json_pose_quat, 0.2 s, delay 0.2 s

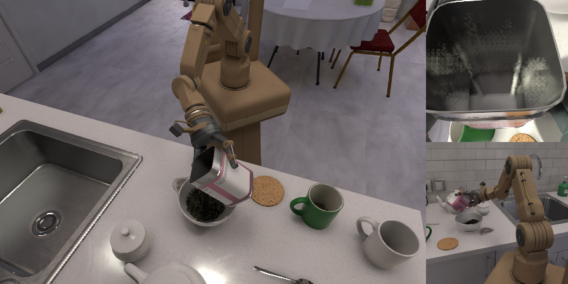R 479 -254 179, 93 -4 -37, -32 -60 -73, 67, tips 0 -44 122, 10 38 123, -10 38 123. Camera 787 -390 627, -64 26 -73, 40 92 -2
{"arm": {"position": [0.479, -0.254, 0.179], "rotation": [0.234, -0.735, 0.382, -0.509], "gripper": 0.067, "thumb": [0.000, -0.044, 0.122], "index": [0.010, 0.038, 0.123], "middle": [-0.010, 0.038, 0.123]}}

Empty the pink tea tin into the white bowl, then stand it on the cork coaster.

{"arm": {"position": [0.473, -0.188, 0.177], "rotation": [0.155, -0.803, 0.252, -0.518], "gripper": 0.053, "thumb": [0.000, -0.016, 0.119], "index": [0.010, 0.014, 0.119], "middle": [-0.010, 0.014, 0.119]}}
